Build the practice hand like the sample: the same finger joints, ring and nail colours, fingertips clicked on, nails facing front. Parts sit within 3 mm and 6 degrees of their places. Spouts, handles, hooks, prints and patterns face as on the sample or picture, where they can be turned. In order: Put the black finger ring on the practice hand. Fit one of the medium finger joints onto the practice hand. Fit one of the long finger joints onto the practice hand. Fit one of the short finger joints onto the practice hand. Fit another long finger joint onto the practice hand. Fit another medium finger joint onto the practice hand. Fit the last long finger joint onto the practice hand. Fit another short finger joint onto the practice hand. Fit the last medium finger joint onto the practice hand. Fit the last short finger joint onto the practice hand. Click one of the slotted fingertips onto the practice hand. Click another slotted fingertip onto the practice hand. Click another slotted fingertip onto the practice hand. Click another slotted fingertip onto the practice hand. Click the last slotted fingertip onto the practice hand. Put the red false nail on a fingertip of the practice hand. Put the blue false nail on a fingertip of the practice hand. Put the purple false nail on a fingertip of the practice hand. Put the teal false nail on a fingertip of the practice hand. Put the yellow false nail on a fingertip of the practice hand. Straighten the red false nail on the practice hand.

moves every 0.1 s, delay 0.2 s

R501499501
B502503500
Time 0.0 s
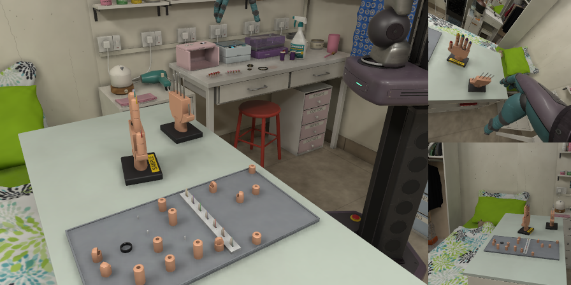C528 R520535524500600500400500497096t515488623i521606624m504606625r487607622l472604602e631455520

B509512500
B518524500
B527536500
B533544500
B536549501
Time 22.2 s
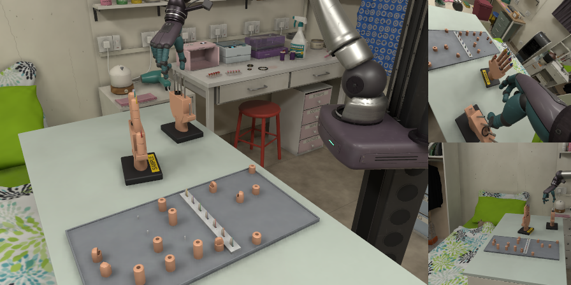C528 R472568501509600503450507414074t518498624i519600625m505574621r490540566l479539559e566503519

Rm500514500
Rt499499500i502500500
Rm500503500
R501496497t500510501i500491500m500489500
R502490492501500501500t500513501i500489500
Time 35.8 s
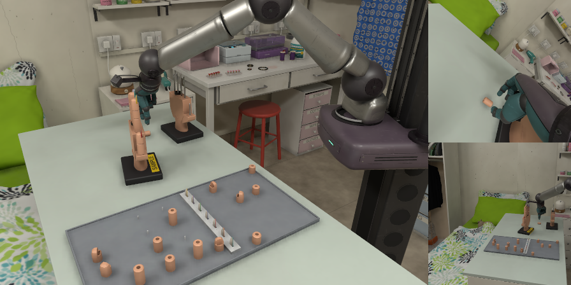C528 R444612510504600502453500588016t515525624i515568625m506544574r490540566l479539560e536518468

R501507501
hold
hold
hold
hold
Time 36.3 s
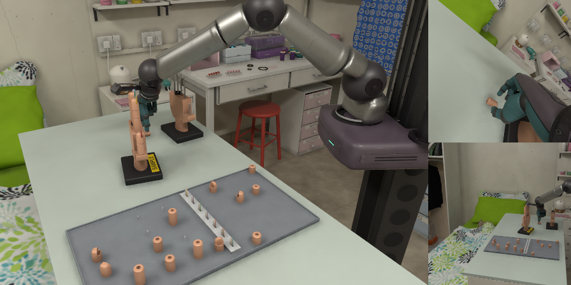C528 R444618511503600501456500590016t515525624i515568625m506544574r490540566l479539560e533522468

hold
R500499500
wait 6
R501503500
R501507501
R502511501
R501513501t500506500i500495500
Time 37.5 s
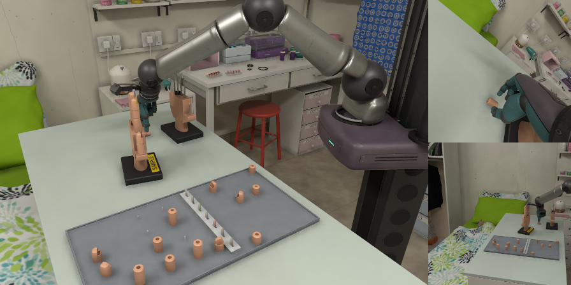C528 R444618511503600501456500590016t515525624i515568625m506544574r490540566l479539560e532523468

R501513500t500502500i500498500
R501512500t500506499i500494499m500500499r500500499l500500499
R501508500t500504500i500495500m500500501r499500500l501500500
Ri500496500m500500501r500500501
Ri500497501m500500501r500500501l500500501
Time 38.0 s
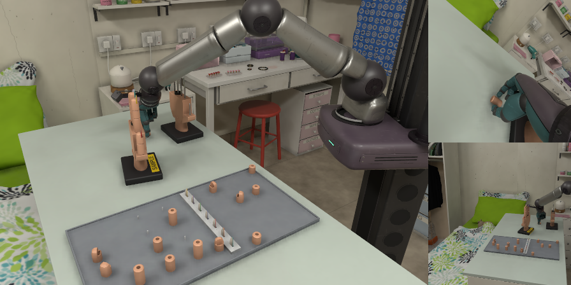C528 R444624511503600501456500590008t515530624i516563625m506543574r490540566l479539559e531526468

Rt500503500
Ri500496499m500500499r500500499
Rt500508498i501491497m500500497r500500497l500500498
Rt501512496i502486495l501500497
Rt501513495m500500497r500500497
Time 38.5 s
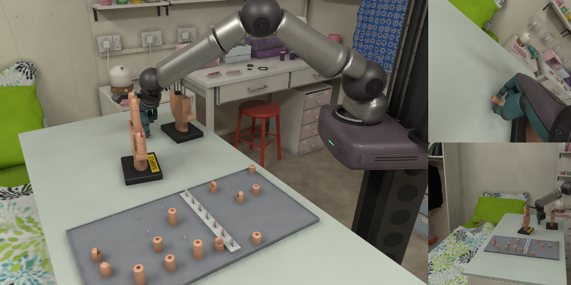C528 R444624511503600501456500590006t515532624i515561626m506543574r490540566l478539560e531526468

R501495501t501515495i502486495m500500497r500500497l501501497
R501488501t501514496m500500497r500500497
R502477500m500500497r500500497l501500498
R503465498500499500500m500500497r500500497l500500498
R509454493500496500500
